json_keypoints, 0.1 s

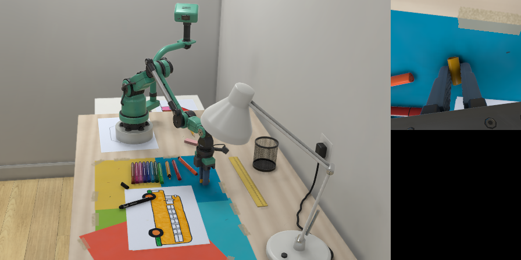R 404 -130 16, 0 1 -100, 87 -49 0, 12. Camera 1126 -1317 870, -49 76 -44, 83 56 4
{"arm": {"points": [403.2, -131.0, 135.8, 389.7, -122.0, 15.8, 417.8, -137.8, 15.8]}}

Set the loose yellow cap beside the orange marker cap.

{"arm": {"points": [403.9, -129.3, 133.8, 383.1, -118.1, 13.8, 424.3, -141.2, 13.8]}}
